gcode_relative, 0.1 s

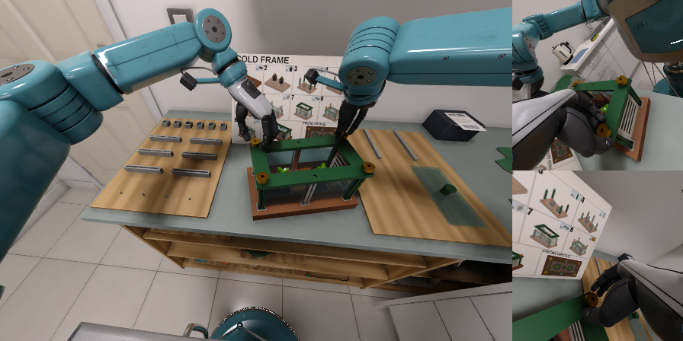R 588 -187 982, 0 0 -100, 74 -68 0, 32, tips 15 23 125, 23 70 126, 6 71 125. L 535 45 981, 0 1 -100, 37 93 1, 32, tips 16 -24 124, 24 -70 126, 6 -71 125. Base. Head 6 49. Camera 190 8 1256, 66 7 -75, 10 -100 0

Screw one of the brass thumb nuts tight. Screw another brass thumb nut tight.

T1 G91 G1 X-0.4 Y-0.6 Z-0.1 A-0.1 B0.0 C10.7 S32.2
T2 G91 G1 X-0.4 Y-0.6 Z-0.5 A-0.3 B-0.1 C10.5 S32.0
